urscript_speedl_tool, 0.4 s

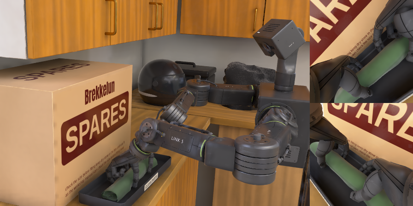R -32 495 1096, -5 94 -34, -99 0 15, 55, tips 12 5 104, 20 73 105, 5 73 105, -8 34 54, -18 33 49. L -70 497 1002, 0 100 0, 93 0 -37, 55, tips 13 -5 105, 20 -73 105, 5 -73 105, -8 -34 53, -18 -33 49. Base. Camera 515, 1 25 97, 100 -4 0

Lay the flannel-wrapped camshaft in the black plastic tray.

speedl(in_tool([0.003, 0.001, -0.002, 0.00, 0.00, 0.00]), a=5) # right
rq_move(83) # right
set_thumb([0.002, 0.006, 0.000]) # right
set_index([0.000, -0.003, 0.001]) # right
set_middle([0.000, -0.003, 0.001]) # right
set_ring([0.000, 0.000, 0.003]) # right
set_little([0.000, 0.000, 0.000]) # right
speedl(in_tool([0.000, -0.001, -0.002, 0.00, 0.00, 0.00]), a=5) # left
rq_move(83) # left
set_thumb([-0.001, -0.009, 0.001]) # left
set_index([0.000, 0.004, 0.000]) # left
set_middle([0.000, 0.000, 0.000]) # left
set_ring([0.000, 0.001, 0.006]) # left
set_little([0.000, 0.000, 0.000]) # left
set_base([0.000, 0.000, 0.000])
